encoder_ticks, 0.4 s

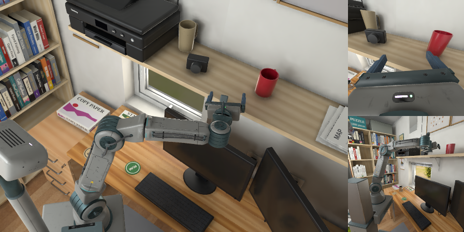R joints 62 15 -43 79 93 79 80, 217 -561 1522, 89 -43 -13, -40 -90 19, 110. Torso joints 606. Camera -602 -163 2346, 66 -16 -73, -18 -98 5
2754,2224,1557,2947,3104,2944,2955,110,606

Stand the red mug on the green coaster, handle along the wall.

2779,2304,1549,2837,3171,2779,3136,110,606
